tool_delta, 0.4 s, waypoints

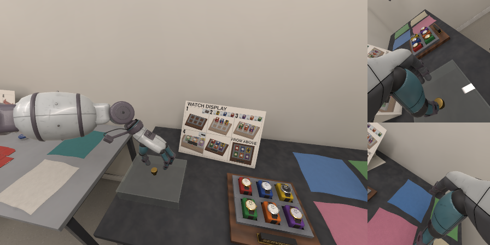R 700 307 231, 0 100 0, 17 0 98, 119, tips 21 -13 152, 30 130 154, 6 130 155. L -114 499 414, 1 100 0, -98 1 18, 58, tips 22 -19 153, 30 -96 155, 6 -98 154. Base. Head 10 35. Camera 1485, 0 57 82, 100 0 0

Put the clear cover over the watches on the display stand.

R500500500 L500519519499500500494t500495500i500503500m500502500 B500500500
